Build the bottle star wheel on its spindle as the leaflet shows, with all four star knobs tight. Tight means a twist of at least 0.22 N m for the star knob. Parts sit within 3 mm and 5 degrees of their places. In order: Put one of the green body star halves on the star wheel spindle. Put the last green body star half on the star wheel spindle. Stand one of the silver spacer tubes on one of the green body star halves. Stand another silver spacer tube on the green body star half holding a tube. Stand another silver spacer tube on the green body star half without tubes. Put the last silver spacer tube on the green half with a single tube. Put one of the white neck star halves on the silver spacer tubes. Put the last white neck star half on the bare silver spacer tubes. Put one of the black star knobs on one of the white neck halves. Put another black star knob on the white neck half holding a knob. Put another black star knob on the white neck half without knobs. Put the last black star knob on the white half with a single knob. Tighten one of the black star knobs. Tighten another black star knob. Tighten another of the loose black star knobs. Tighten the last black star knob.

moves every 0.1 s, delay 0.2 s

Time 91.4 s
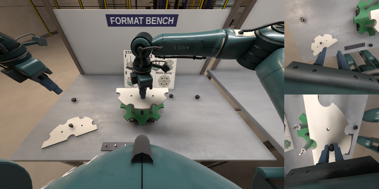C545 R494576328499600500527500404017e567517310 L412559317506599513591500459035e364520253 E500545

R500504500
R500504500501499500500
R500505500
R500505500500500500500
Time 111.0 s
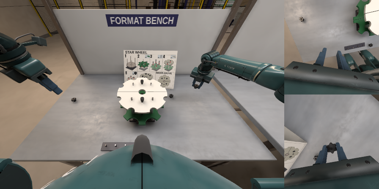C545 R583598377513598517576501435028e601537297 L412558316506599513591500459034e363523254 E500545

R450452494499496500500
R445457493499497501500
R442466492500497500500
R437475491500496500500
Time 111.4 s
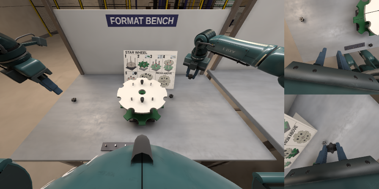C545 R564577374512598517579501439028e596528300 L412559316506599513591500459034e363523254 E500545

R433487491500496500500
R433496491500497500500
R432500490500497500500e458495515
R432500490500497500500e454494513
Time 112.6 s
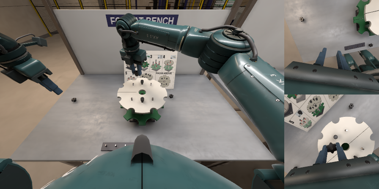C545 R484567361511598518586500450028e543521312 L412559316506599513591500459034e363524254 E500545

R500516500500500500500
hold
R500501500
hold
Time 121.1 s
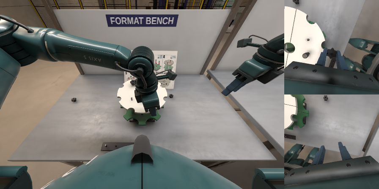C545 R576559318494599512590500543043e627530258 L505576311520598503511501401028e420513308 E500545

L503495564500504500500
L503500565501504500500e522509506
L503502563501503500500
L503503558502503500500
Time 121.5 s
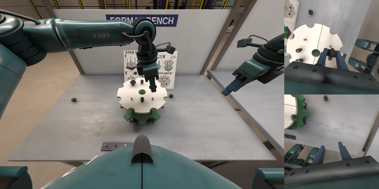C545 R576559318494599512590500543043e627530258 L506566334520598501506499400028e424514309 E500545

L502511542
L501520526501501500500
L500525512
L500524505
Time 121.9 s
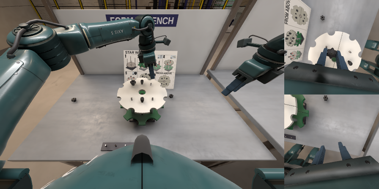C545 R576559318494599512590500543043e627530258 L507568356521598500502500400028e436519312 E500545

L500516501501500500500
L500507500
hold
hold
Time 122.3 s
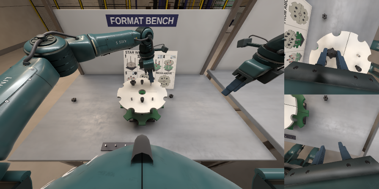C545 R576559318494599512590500543043e627530258 L507577360521598500501500400028e437524313 E500545

hold
L500501500
L500503500
L500506501
L500506501
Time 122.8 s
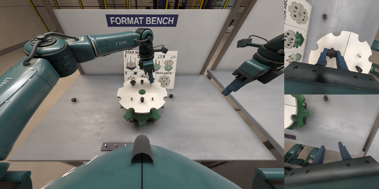C545 R576559318494599512590500543043e627530258 L507577360521598500501500400028e437524313 E500545

L500506501500500501500
L500505500
L500506500
L500506500
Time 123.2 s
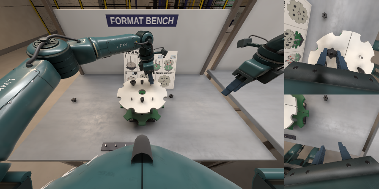C545 R576559318494599512590500543043e627530258 L507580360520598500501500400028e437525313 E500545

L500506500
L500505500
L500504500
L500502500
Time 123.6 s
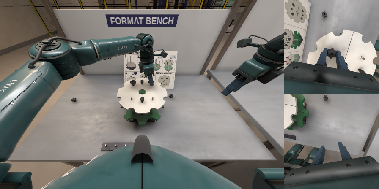C545 R576559318494599512590500543043e627530258 L507582360520598500501500400028e438526313 E500545

hold
hold
L500500500
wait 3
L500500500500500500515
hold
hold
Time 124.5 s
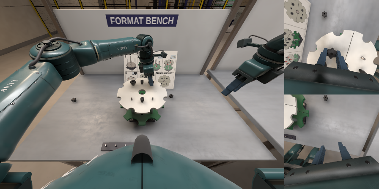C545 R576559318494599512590500543043e627530258 L507583360520598500501500400028e437527313 E500545

hold
hold
hold
R497508509500499500504 L500490500
R492517519501498500500 L498479499
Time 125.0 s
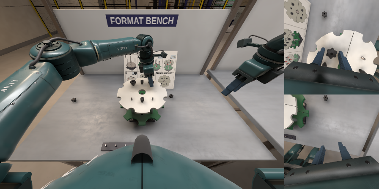C545 R576559318494599512590500543043e627530258 L507583360520598500501500400043e437527313 E500545

R488528531501496500500 L488472495500496500500
R484535539501495500500 L475472490500492500500
R481541544502495500500 L460478483500486500500
R481543547502495501500 L449486478499482501500
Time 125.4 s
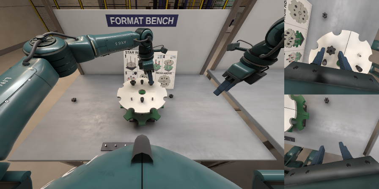C545 R573565325493599513589500545047e625531263 L505576359520598501503500400043e435523312 E500545

R481544548502495501500 L442491474499480501500
R481543548502495501500e477511536 L441491474499480501500
R480544548502495501500 L440491473499480501500
R480543548503495501500 L441491474498480502500
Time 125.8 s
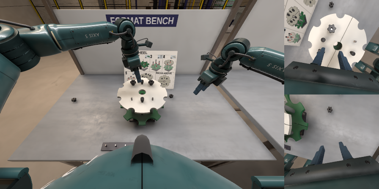C545 R565582344491599513586501552047e618535278 L486569351519598506526501403043e413517307 E500545

R481543548503495501500 L441492474498480502500e452494464
R481543548502495500500 L440492473498480501500
R482540544502495500500 L440492473498480501500
R485537537502496501500 L440492474498480501500
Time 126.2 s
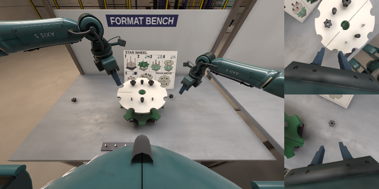C545 R557600364489598515582501558047e605542293 L461565340515598510553501415043e390514294 E500545

R491531525502497501500 L441491474498480502500
R496524513 L441491473498480502500
R499514505 L443491474498481501500
R499506502 L447493476499482501500
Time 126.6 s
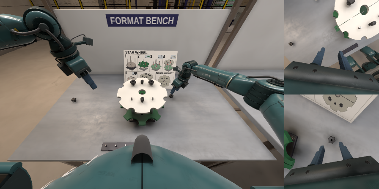C545 R550616379487598515578501563047e590550303 L437561328511599512575500433043e373517275 E500545

L458497482499486501500
L470500487499490501500
L484501493499494501500
hold
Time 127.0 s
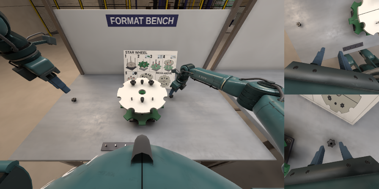C545 R550620380487598516578500563047e588552304 L416558318507599514589500454043e364524257 E500545

hold
hold
R500500500
hold
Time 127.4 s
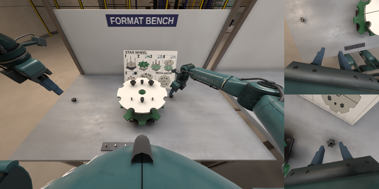C545 R550620380487598516578500563047e588552304 L412559316506599513591500459043e363525254 E500545

R500501499
hold
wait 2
R498510501
R496519502501499501500
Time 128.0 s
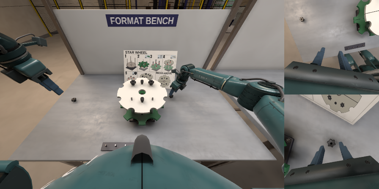C545 R550620380487598516578500563047e588552304 L412559317506599513591500459043e363525254 E500545

R496525501
R498522501
R499514500
R500505500
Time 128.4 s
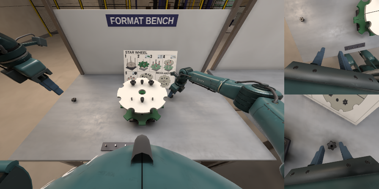C545 R549626380486598517577501563047e586555304 L412559317506599513591500459043e363525254 E500545

hold
hold
R500500500500500500460
R500500500500500500460
R500500500500500500460
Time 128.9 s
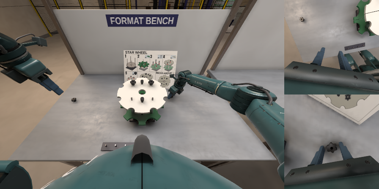C545 R549630380486598517577500563047e585557304 L412559317506599513591500459043e363525254 E500545

R500500500500500500462
hold
hold
hold
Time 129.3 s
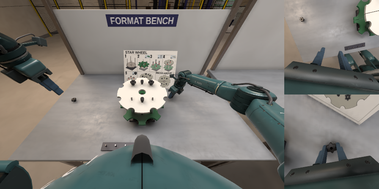C545 R549630380486598517577500563029e585557304 L412559317506599513591500459043e363525254 E500545

hold
R500488500
R499474499
R495459496500501500500
R491452490499502500500
R487444486499502500500
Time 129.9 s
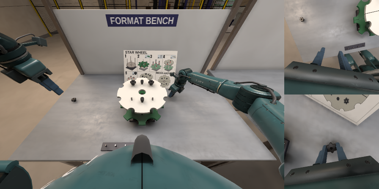C545 R548625380486598517577500563028e586554304 L412559317506599513591500459043e363525254 E500545

R485441483499503500500
R483437481500503500500e510469498
R482438479500503500500e507469498 Le500498499
R479438477499503500500e503471499
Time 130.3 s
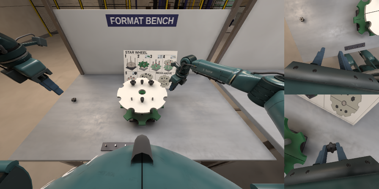C545 R544603375487598517579500561028e592544303 L412559317506599513591500459043e363525254 E500545

R477441475499503500500e500472499
R472450470499503500500
R466461462499504500500
R460475456500504500500
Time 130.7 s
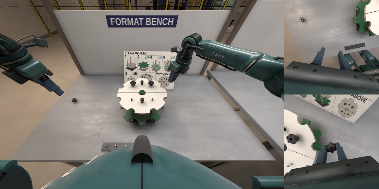C545 R536578366488598518582500558028e595532302 L412559317506599513591500459043e363525254 E500545

R457491452500503500500
R455499450499502500500
R458501454499502500500
R468509464499502500500
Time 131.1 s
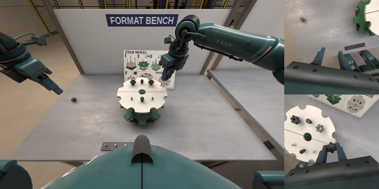C545 R521566348489598519585499553028e592525302 L412558317506599513591500459043e363525254 E500545

R479517476
R490523489499501501500
R496523497
R499516500
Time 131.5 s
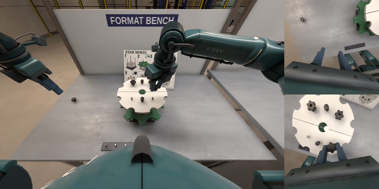C545 R507569332490598518586499551028e586525306 L412558317506599513591500459043e363525254 E500545

hold
R500501500
hold
hold
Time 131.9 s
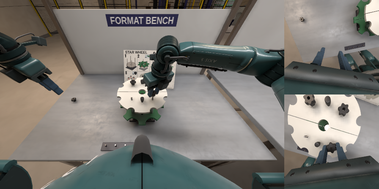C545 R506576331489598518586500550028e586528306 L412558317506599513591500459043e363525254 E500545

R500501500
R500503500
R500505499501500500500
R501506499
R501506500
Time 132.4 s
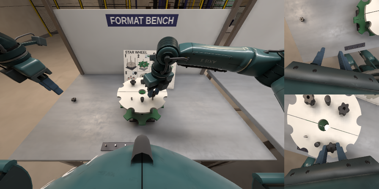C545 R506577331489598518586500550028e586528306 L412558317506599513591500459043e363525254 E500545

R500506500
R499506500
R499506500
R500506500
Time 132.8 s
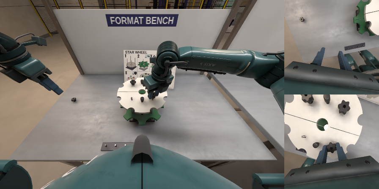C545 R506579331489598519586500550028e586530306 L412558317506599513591500459043e363525254 E500545

R500506500
R500505500
hold
hold
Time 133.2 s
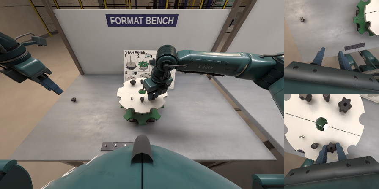C545 R506582331489598519586500550028e586531306 L412558317506599513591500459043e363525254 E500545

R500500500
hold
hold
hold
R500500500500500500515
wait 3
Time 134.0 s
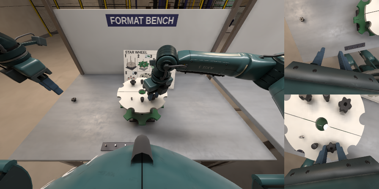C545 R506582331489598519586500550032e586531306 L412558317506599513591500459043e363525254 E500545

hold
hold
R500490500 L494508508500497500504
R501480499 L486517516500492500500
R509472498 L477528526501487499500
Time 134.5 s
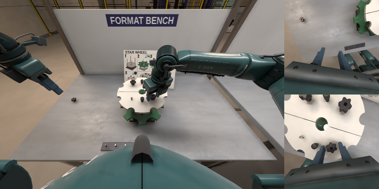C545 R506582331489598519586500550043e586531306 L412558317506599513591500459043e363525254 E500545

R520470496499501500500 L471535533501483499500
R537476493 L468540537502481500500
R551484490498502499500 L467542540502480501500
R558488489498502499500 L466542540502480500500
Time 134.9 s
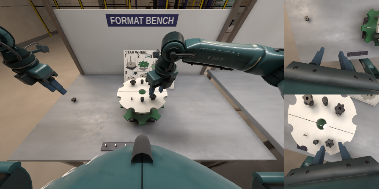C545 R510571330489598519587500550043e590527304 L404569326504599514597499474047e363527256 E500545

R558488488498502499500 L465542540502480500500
R559489488498502499500 L464544540502479501500e510504526
R560489488497502499500 L464544541503479501500e513504531
R560489488497502499500 L465542541503479501500
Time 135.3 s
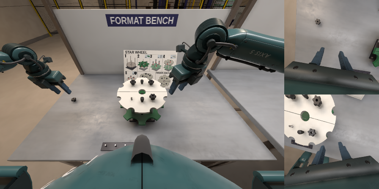C545 R533565326491598517588500548043e607527291 L390586342500599516600499503047e365529263 E500545

R559489488498502499500 L465542540503480501500
R556489489498502498500 L468540537502481501500
R551490490498502498500 L473537532502484501500
R540495492498502499500 L483531522502489501500
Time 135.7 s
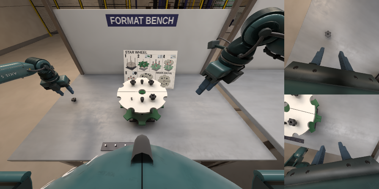C545 R558561321492599514589501545043e621529272 L375604359494598518595500532047e372533277 E500545

R529499494 L491526511502494501500
R515501497 L497515504
L499506502
hold
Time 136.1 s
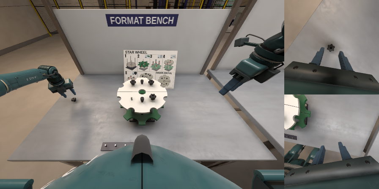C545 R575558318493599513590501543043e626531259 L367618368490598518588500547047e380541287 E500545

hold
hold
hold
L500507500499501500500
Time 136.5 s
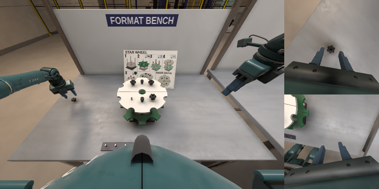C545 R576558318494599512590500543043e627531258 L367619369490598519588500548047e380541288 E500545

L500514500
R500500500 L500519500499501500500
L499519500
L499518500
L500515500
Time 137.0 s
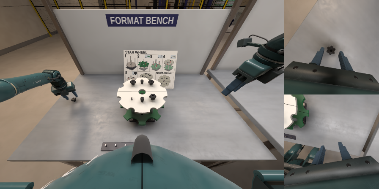C545 R576558318494599512590500543043e627531258 L367624369490598517588501547047e382544289 E500545

L500509500
hold
hold
L500500500500500500460
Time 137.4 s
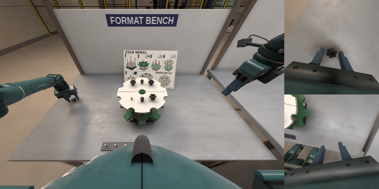C545 R576558318494599512590500543043e627531258 L366630369490598517589501546047e384548291 E500545

L500500500500500500460
L500500500500500500460
L500500500500500500467
hold
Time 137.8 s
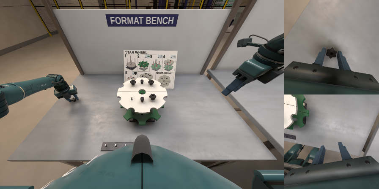C545 R576558318494599512590500543043e627531258 L366630369490598517589501546033e384548291 E500545

hold
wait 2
L501488500
L505475498
L518466494
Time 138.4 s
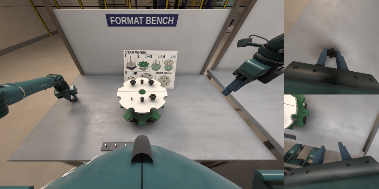C545 R576558318494599512590500543043e627531258 L366630369490598517589501546028e384548291 E500545

L534466488
Re500501500 L549467484e486472485
L557470481499499499500e491474488
L559472480
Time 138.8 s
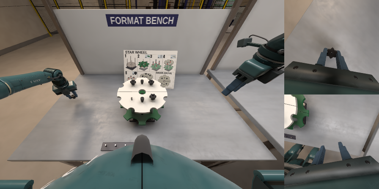C545 R576558318494599512590500543043e627531258 L374618366490598518589501546028e379539286 E500545

L561472479
L561472480500499500500
L561471480
L562471480499499499500
